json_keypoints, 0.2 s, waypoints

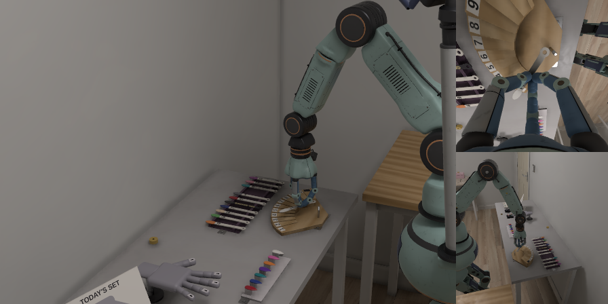R 388 -58 854, -4 3 -100, -84 54 5, 1, tips 0 -9 147, 6 5 146, -6 5 146. Base. Camera -230 1511 1753, 44 -80 -40, -88 -47 -3
{"arm": {"points": [393.7, -60.7, 973.4, 397.1, -63.3, 853.0, 379.6, -52.0, 854.1], "thumb": [0.0, -9.5, 146.9], "index": [5.7, 5.0, 146.2], "middle": [-6.4, 5.1, 146.2]}, "base": [0.0, 0.0, 0.000]}

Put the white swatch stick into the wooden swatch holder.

{"arm": {"points": [391.0, -59.4, 973.4, 394.1, -61.7, 853.0, 377.3, -50.9, 854.1], "thumb": [0.0, -2.2, 142.5], "index": [-1.7, -1.0, 140.9], "middle": [1.4, -0.7, 141.3]}, "base": [-0.2, 0.2, 0.000]}
